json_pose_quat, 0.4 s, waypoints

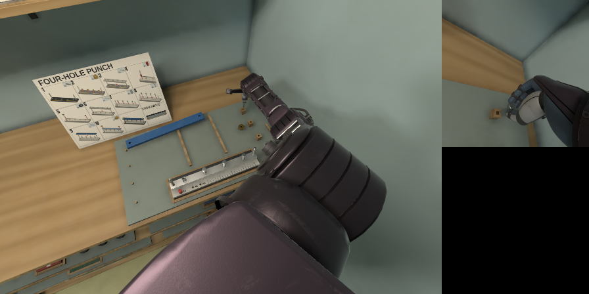R 426 -583 104, 0 0 -100, 56 -83 0, 9, tips 13 28 104, 20 50 105, 5 49 105, -8 35 49, -18 34 44. Base. Head -48 60. Camera 95 -54 762, 33 -37 -87, -75 -67 0
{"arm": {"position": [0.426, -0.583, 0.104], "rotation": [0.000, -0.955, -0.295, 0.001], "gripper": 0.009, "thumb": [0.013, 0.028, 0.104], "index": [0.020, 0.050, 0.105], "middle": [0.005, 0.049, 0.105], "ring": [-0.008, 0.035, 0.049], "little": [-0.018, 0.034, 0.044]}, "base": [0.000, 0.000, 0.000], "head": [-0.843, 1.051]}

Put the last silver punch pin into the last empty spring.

{"arm": {"position": [0.416, -0.515, 0.160], "rotation": [0.000, -0.923, -0.384, -0.001], "gripper": 0.000, "thumb": [0.013, 0.037, 0.102], "index": [0.019, 0.045, 0.104], "middle": [0.005, 0.044, 0.103], "ring": [-0.009, 0.036, 0.048], "little": [-0.018, 0.035, 0.043]}, "head": [-0.841, 1.050]}
